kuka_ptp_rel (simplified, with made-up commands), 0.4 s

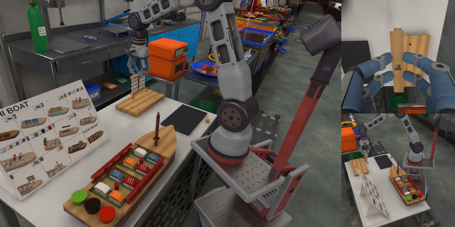R joints 70 21 97 -1 61 -9, 467 -507 1077, -1 0 -100, 50 -86 0, 14, tips 18 -15 145, 18 14 145, -18 15 145, -18 -15 145. Torso joints 413. Base. Camera 915 474 1507, -48 -71 -52, -85 51 10

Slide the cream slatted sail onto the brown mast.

PTP_REL {A1 -5.47, A2 -10.33, A3 10.22, A4 0.57, A5 -0.01, A6 4.69}
GRIP(0.2)
